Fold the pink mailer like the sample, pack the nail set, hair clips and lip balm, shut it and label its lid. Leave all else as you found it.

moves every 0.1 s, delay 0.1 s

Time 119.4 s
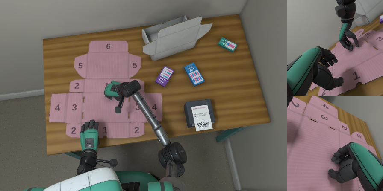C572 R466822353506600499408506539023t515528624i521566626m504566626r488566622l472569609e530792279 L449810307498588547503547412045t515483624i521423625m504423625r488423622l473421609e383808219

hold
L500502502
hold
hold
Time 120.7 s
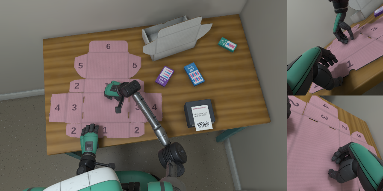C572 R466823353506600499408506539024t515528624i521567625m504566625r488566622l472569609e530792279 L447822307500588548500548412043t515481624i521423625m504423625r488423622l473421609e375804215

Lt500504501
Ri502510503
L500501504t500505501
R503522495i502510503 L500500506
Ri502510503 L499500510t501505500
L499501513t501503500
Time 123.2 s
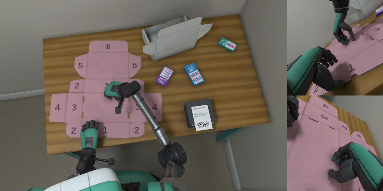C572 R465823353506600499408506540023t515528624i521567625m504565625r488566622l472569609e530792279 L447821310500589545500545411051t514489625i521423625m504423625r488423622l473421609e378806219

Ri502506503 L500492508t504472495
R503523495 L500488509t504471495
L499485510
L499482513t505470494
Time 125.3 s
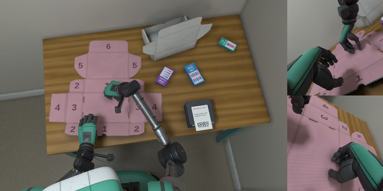C572 R465823353505600499408506540022t515528624i521565625m504566625r488566622l472569609e530792279 L447808313500588548500548412044t515482624i521423625m504423625r488423622l473421609e380807224

L501520478
L501516488499500500500
Ri502509503 L500507497
Rm500499501
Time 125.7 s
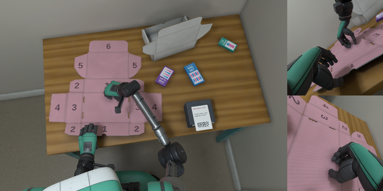C572 R465823353506600499408506540023t515528624i521566625m504566625r488566622l472569609e530792279 L447813305500588547500547412044t515483624i521423625m504423625r488423622l473421609e377805216

hold
Ri502510503
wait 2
L500501503
hold
Ri502511502
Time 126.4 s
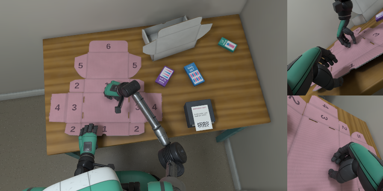C572 R465823353506600499408506540022t515528624i521565626m504566626r488566622l472569609e530792279 L447813305500588547500547412044t515483624i521423625m504423625r488423622l473421609e377805216

Rm500500499
hold
L499508502e495498500
L499522501e492496497
L499525504
L499515510
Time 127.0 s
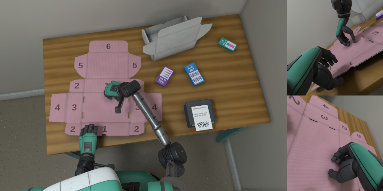C572 R465823353505600499408506540022t515528624i521566625m504565625r488566622l472569609e530792279 L447817305500588547500547412044t515483624i521423625m504423625r488423622l473421609e375804216

Ri503511502 L499504515
L500501516
L500498515
L500491514
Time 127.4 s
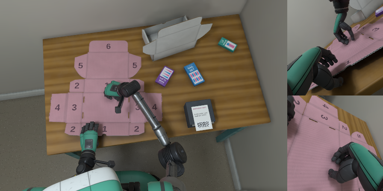C572 R465823353506600499408506540023t515528624i521566625m504566625r488566622l472569609e530792279 L447821310500588547500547412044t515483624i521423625m504423625r488423622l473421609e377805219

L500483519
L500476529
L499477538e511505533
Ri502510503 L499484543e511502536
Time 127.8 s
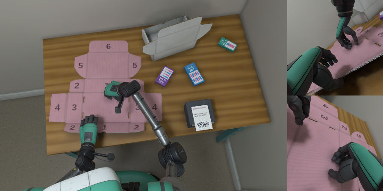C572 R465823353506600499408506540023t515528624i521566625m504566625r488566622l472569609e530792279 L447814317500588547500547412048t515486624i521423625m504423625r488423622l473421609e380807225

L499497546t500492500e510501532
L499512545t500489500e509500525
L498517535t501488500
L498511519t501489499
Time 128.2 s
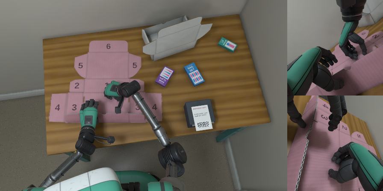C572 R465823353506600499408506540023t515528624i521566625m504566625r488566622l472569609e530792279 L447813336500589546499546411051t514489625i521423625m504423625r488423622l473421609e385807239

Lt501486499
R503523495 Lt501483499
Lt502481498
Ri503509502 Lt502480498
Lt502478498
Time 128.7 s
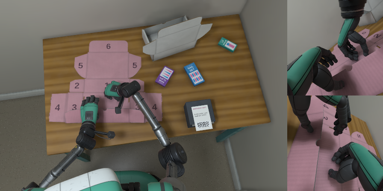C572 R465823353506600499408506540023t515528624i521567625m504566625r488566622l472569609e530792279 L447813337500589546499546411053t514491625i521423625m504423625r488423622l473421609e385807240

L499504507t502477497
Ri503508502 L499486507t502476497
L498468506502500500500t502476497
Ri503508503 L491472502500505500500
L482487497498512501500t500504501
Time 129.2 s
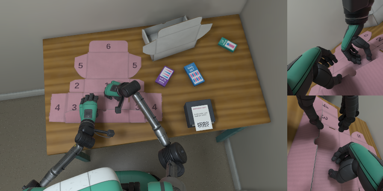C572 R465823353505600499408505540023t515528624i521566625m504566625r488566622l472569609e530792279 L446804339501588547499547412030t516468622i521423625m504423625r488423622l473421609e384806243

L476499494498516501500t499514502
L474505493497517501500t499515502e450475486
L474507493497518502500t499510501e449468487
L475507493497518502500e451463487
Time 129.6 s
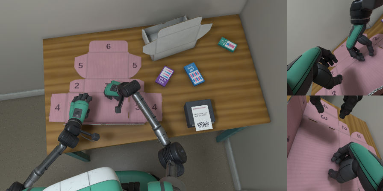C572 R465823353505600499408505540022t515528624i521565626m504566625r488566622l472569609e530792279 L438804336508590543481543412040t515478624i521423625m504423625r488423622l473421609e370800240

Ri502510502 L475507493496518501500
L475507494496518501500
L475507494496518501500
Ri502510501 L475508494496518501500
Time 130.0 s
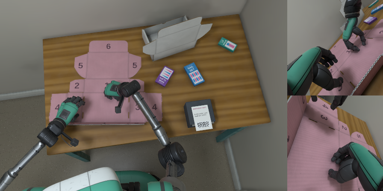C572 R465823353505600499408505540022t515528624i521565626m504566625r488566622l472569609e530792279 L427807332516592536456539419044t515482624i521423625m504423625r488423622l473421609e350782235

L475508494496518501500
L474508494496518501500
L473507494496518501500
Rm500500501 L475506495496517501500
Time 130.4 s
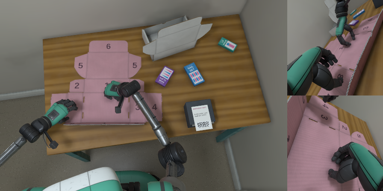C572 R465823353506600499408506540023t515528624i521566625m504565625r488566622l472569609e530792279 L414810328522594525434533433044t515482624i521423625m504423625r488423622l473421609e338758233

L485504497497511500500
L495502499499505500500
Ri501509503m500501501
hold
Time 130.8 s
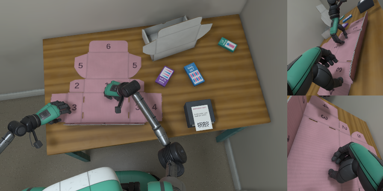C572 R465823353506600499408506540022t515528624i521566625m504565625r488566622l472569609e530792279 L409811326524595520425531442044t515482624i521423625m504423625r488423622l473421609e338757233

L501501502
hold
L498506494499496500500
Ri502510503m500502501 L494517477499489500500
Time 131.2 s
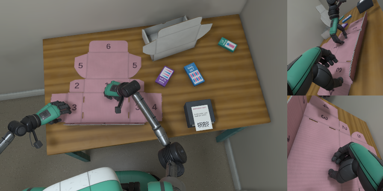C572 R465823353506600499408506539022t515528624i521566625m504565625r488566622l472569609e530792279 L409812325524595520426531440044t515482624i521423625m504423625r488423622l473421609e337756232

L499521471500486500500
L514514483500491500500
L524507500500496499500
L519501522501500499500
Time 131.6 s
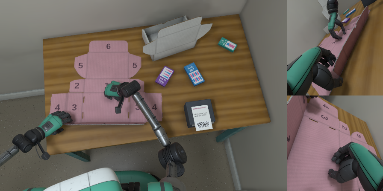C572 R465823353506600499408506540023t515528624i521566626m504566626r488566622l472569609e530792279 L411818317521595523435531431044t515483624i521423625m504423625r488423622l473421609e336747229

L512496538501506499500
L512495540499512500500
L517496533498517502500
L523497525497518505500
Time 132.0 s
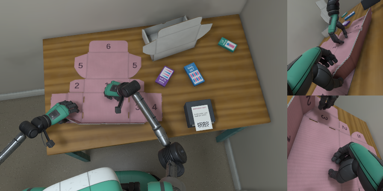C572 R465823353506600499408506539023t515528624i521566625m504566626r488566622l472569609e530792279 L419816331524595519425530441046t515484624i521423625m504423625r488423622l473421609e343769240

Ri503510502 L527498519496517506500
Ri503510503m500502500 L531500512495516509500
L533502507494514511500
L535505501493510514500
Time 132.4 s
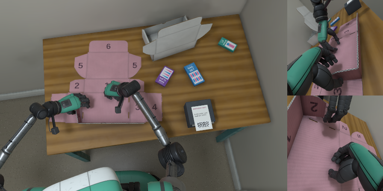C572 R465823353506600499408506540023t515528624i521565626m504567626r488566622l472569609e530792279 L430816336517598509411519458046t514484624i521423625m504423625r488423622l473421609e351776253

Rm500499500 L535508494493507515500
L535511484494504514500t501498500
Ri503511502 L532514475495501512500
L521511481497500507500t501497501
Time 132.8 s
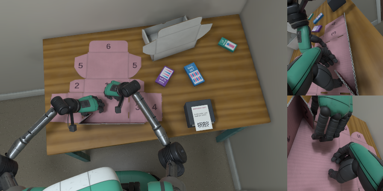C572 R465823353505600499408505540023t515528624i521565626m504566626r488566622l472569609e530792279 L445820328494600498406494466045t514483624i521423625m504423625r488423622l473421609e363779267

Ri502511501 L508505493e502499503
hold
Lt501499500
Lt501500500
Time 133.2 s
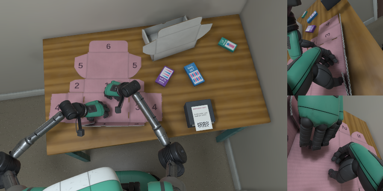C572 R465823353505600499408506540023t515528624i521566625m504566625r488566622l472569609e530792279 L447821326492600497406492466043t515481625i521423625m504423625r488423622l473421609e364778268

hold
Lt501501499
L500502501
Lt502502499
Ri502510503 L500501501t502502500
hold
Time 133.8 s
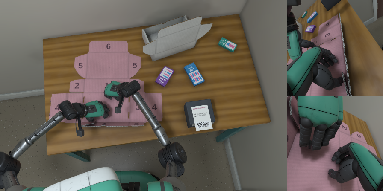C572 R465823353506600499408506539023t515528624i521566625m504566625r488566622l472569609e530792279 L447821326492600497406492466044t515482624i521423625m504423625r488423622l473421609e364778268

hold
hold
L490489516502500495500
L479477529504500489500t500501501
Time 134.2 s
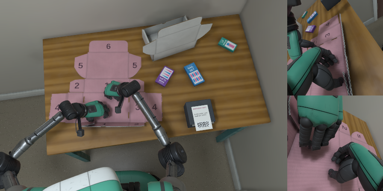C572 R465823353506600499408506540023t515528624i521566625m504566625r488566622l472569609e530792279 L447821326492600497406492466045t516483624i521423625m504423625r488423622l473421609e364778268

L470471530506500485500
L465472520506500485500t499499500
L460478504505500488500
L455485490503500490500
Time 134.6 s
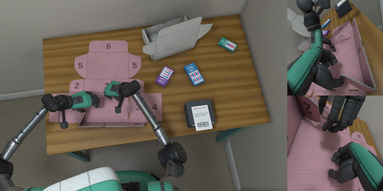C572 R465823353505600499408506539023t515528624i521566625m504566625r488566622l472569609e530792279 L437810336511599505407512466046t516484625i521423625m504423625r488423622l473421609e357775263

L454491486502500491500
Ri501510503 L454495491502500492500
L455503505503500492500
L455511519503500492500
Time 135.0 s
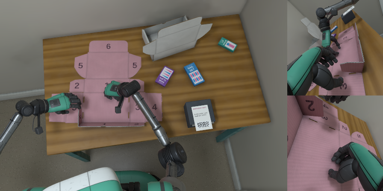C572 R465823353506600499408506540023t515528624i521566625m504566625r488566622l472569609e530792279 L418804332525596509409527467045t515483624i521423625m504423625r488423622l473421609e346770248

Ri502510502 L456515526502500491500
L456515527502501491500e509511511
R504523495 L456515527503500492500e511510516
L459514526503500493500e514509520
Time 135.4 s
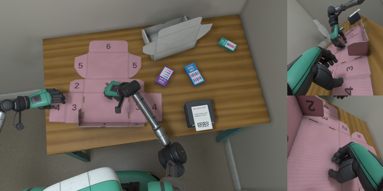C572 R465823353505600499408505539023t515528624i520565626m504566625r488566622l472569609e530792279 L400809341538592513414540469045t515483624i521423625m504423625r488423622l473421609e348773248

L474510517502500495500e510505514
Ri503510502
hold
hold
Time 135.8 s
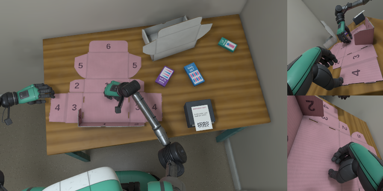C572 R465823353506600499408506539023t515528624i521566625m504566625r488566622l472569609e530792279 L389812348545588516417548470045t515483624i521423625m504423625r488423622l473421609e351776254

L501516503
L502529505
L503528504
L502518503
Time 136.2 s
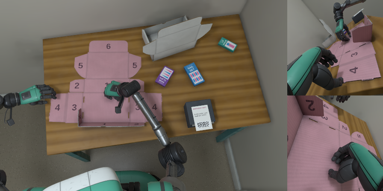C572 R465823353506600499408506540023t515528624i521566625m504566625r488566622l472569609e530792279 L389818348545588516417547470045t515483624i521423625m504423625r488423622l473421609e353778255

L501510502
hold
hold
L501501502t500501500
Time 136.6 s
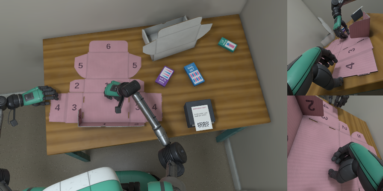C572 R465823353506600499408506540023t515528624i521566625m504566625r488566622l472569609e530792279 L390823348544588516417547470044t515482624i521423625m504423625r488423622l473421609e355779256

Ri502510503 L502501502
L505501502
L508501502t500501500
L509501502
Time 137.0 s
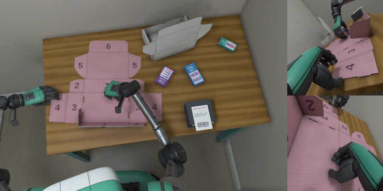C572 R465823353506600499408506540023t515528624i521566626m504566625r488566622l472569609e530792279 L391822348544588516417547470045t515483624i521423625m504423625r488423622l473421609e355779256

L509501502
hold
hold
Lt502495500
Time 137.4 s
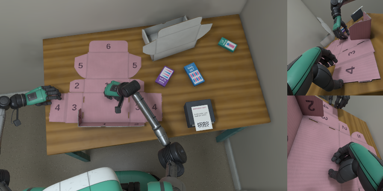C572 R465823353506600499408506540023t515528624i521565626m504566626r488566622l472569609e530792279 L393822348544588516417547470049t513487624i521423625m504423625r488423622l473421609e355780255

Lt503494500
Lt503493500
L504503502
L505503502t504492500
Ri503511502 Lt504491500
Lt504489500
Lt505488500
Lt505488500
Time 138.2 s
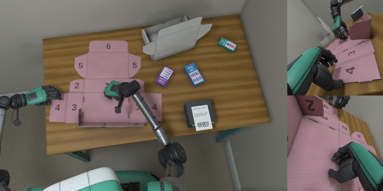C572 R465823353506600499408506540023t515528624i521566625m504566625r488566622l472569609e530792279 L393822348543589517417546470049t513487625i521423625m504423625r488423622l473421609e355780255

Lt505487499
L505502502t505486499
L505500502t506486499
L505498502t506485499
L505495502
Ri502511502 L506491501t506483498
L506488501t507482498
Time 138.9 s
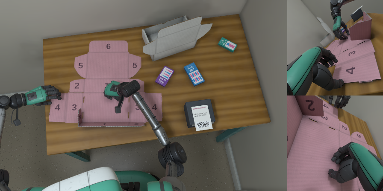C572 R465823353506600499408506540022t515528624i521565625m504566625r488566622l472569609e530792279 L393820348543589516417546470050t514488625i521423625m504423625r488423622l473421609e354779255

L508486501
L511484502t507481497
L514483502t507481497
L517484501t507480496
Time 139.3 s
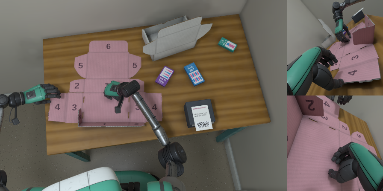C572 R465823353506600499408506540022t515528624i521565625m504566625r488566622l472569609e530792279 L395813348543589517416546470048t514486625i521423625m504423625r488423622l473421609e353777254

Ri502512502 L514492501
Ri502512503 Lt507483497
L506505502
Lt504494499
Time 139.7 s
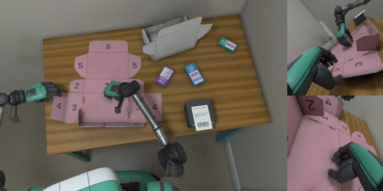C572 R465823353506600499408506540023t515528624i521566625m504566625r488566622l472569609e530792279 L398809348543589517417546470033t518471622i521423625m504423625r488423622l473421609e352777254

L505507502t503501501
Lt501506503
Ri502510503 Lt500510504
Lt499513504
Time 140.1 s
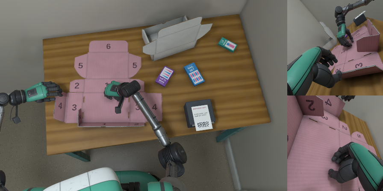C572 R465823353506600499408506540023t515528624i521566625m504566625r488566622l472569609e530792279 L398808348544588517417547470030t519468621i521423625m504423625r488423622l473421609e352777254

Rm500499500 Lt499514503
Lt500511502
Ri503511502 Lt502505500
hold
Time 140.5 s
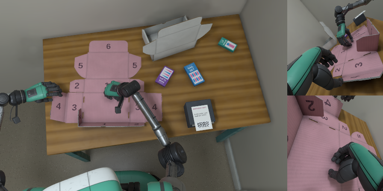C572 R465823353506600499408506540022t515528624i521565626m504566625r488566622l472569609e530792279 L398809348543589517417547470049t513487625i521423625m504423625r488423622l473421609e352777254

Lt504496500
Lt505493500
Lt506491500
Lt506490500
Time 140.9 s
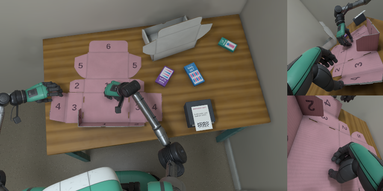C572 R465823353506600499408506540022t515528624i521566625m504565625r488566622l472569609e530792279 L398809348544588517417547470053t513491625i521423625m504423625r488423622l473421609e352777254

L502502501t506488500
Rm500501500 L499499501t507488499e498496500
L497495504t507488499
L505493517500497499500t506491499
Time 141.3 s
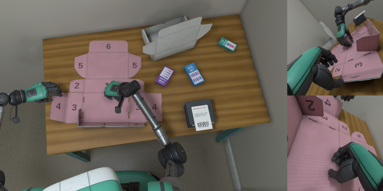C572 R465823353506600499408506540023t515528624i521566625m504566625r488566622l472569609e530792279 L398809348544588516417547470044t517482624i521423625m504423625r488423622l473421609e352776254

L514495530500494499500t499501500
L519501535499494500500t496505500
L520508535499495500500
L519517533500497500500
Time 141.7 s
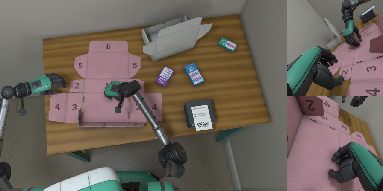C572 R465823353506600499408506540023t515528624i521566625m504566625r488566622l472569609e530792279 L405808361543588519419547464043t516481624i521423625m504423625r488423622l473421609e359777264

Ri502510502 L517523529
L510517518
L503507507500499500500
hold
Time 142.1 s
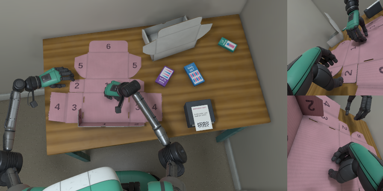C572 R465823353505600498408506539023t515528624i521566625m504566625r488566622l472569609e530792279 L410814369543588520420547463044t516482624i521423625m504423625r488423622l473421609e367778271

hold
Ri502510503 L503516502
L506528503
L505528503
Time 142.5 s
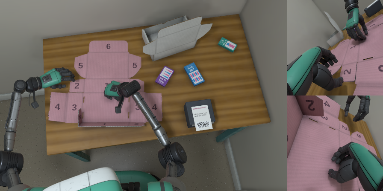C572 R465823353506600499408506540023t515528624i521566625m504566625r488566622l472569609e530792279 L410817369543588520420547463044t516482624i521423625m504423625r488423622l473421609e367779271

L502518503
L500509501
L500505501t499502501
hold
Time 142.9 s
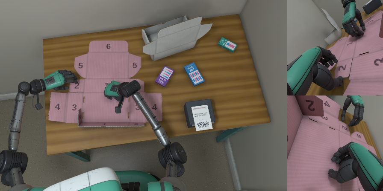C572 R465823353506600499408506540023t515528624i521566626m504566625r488566622l472569609e530792279 L411823369543588520420547463042t516480624i521423625m504423625r488423622l473421609e370781272

Ri502510502 Lt499504501
hold
L502502502t499505501
L503500502
L505500502t499505501
